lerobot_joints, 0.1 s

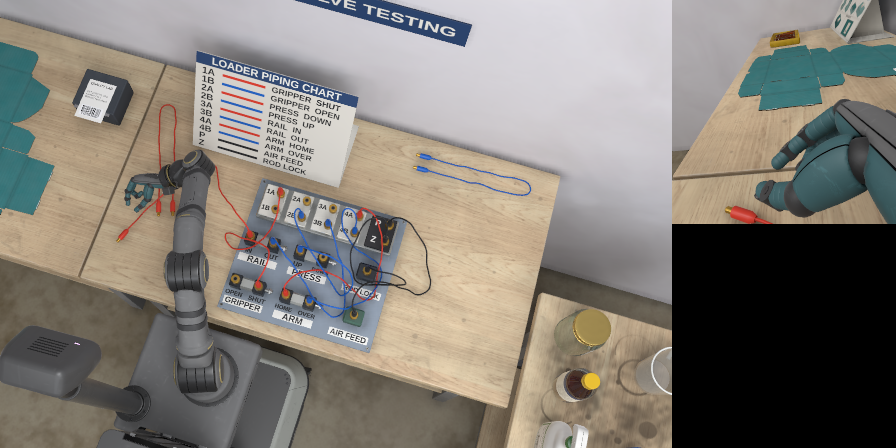R joints -21 41 -2 78 62 85 -53, 400 312 102, -76 25 -59, 31 95 -1, 7, tips 13 26 105, 13 53 105, 5 37 63. Torso joints 493. Base. Camera -35 -333 1957, 28 7 -96, 30 -95 2
{"j1.pos": -20.6, "j2.pos": 40.6, "j3.pos": -1.7, "j4.pos": 77.9, "j5.pos": 61.7, "j6.pos": 84.7, "j7.pos": -53.4, "grip.pos": 8, "thumb_x.pos": 12.8, "thumb_y.pos": 25.7, "thumb_z.pos": 104.6, "index_x.pos": 13.0, "index_y.pos": 53.2, "index_z.pos": 105.1, "middle_x.pos": 5.2, "middle_y.pos": 36.7, "middle_z.pos": 62.6, "t1.pos": 493.2, "forward.pos": 0.0, "left.pos": 0.0, "turn_left.pos": 0.0}

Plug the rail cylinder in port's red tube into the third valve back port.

{"j1.pos": -19.5, "j2.pos": 47.4, "j3.pos": -0.4, "j4.pos": 79.4, "j5.pos": 64.4, "j6.pos": 80.7, "j7.pos": -58.3, "grip.pos": 8, "thumb_x.pos": 13.1, "thumb_y.pos": 26.1, "thumb_z.pos": 104.6, "index_x.pos": 13.1, "index_y.pos": 53.5, "index_z.pos": 104.9, "middle_x.pos": 5.2, "middle_y.pos": 36.7, "middle_z.pos": 62.7, "t1.pos": 493.3, "forward.pos": -0.1, "left.pos": 0.1, "turn_left.pos": 0.0}
